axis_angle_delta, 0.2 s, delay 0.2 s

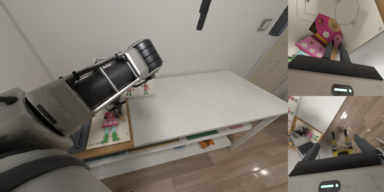R 403 4 1285, 0 0 -100, 0 -100 0, 110. L 395 385 807, 0 0 -100, 96 -28 0, 24. Base. Head 29 41. Camera 114 41 1310, 66 37 -65, 49 -87 0

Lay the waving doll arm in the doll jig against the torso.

right position: 0.0 0.0 0.0
left position: -0.1 0.1 1.3; rotation: 0.10 0.13 0.99 0.3; gripper: 2.4
base: 0.0 0.0 0.0
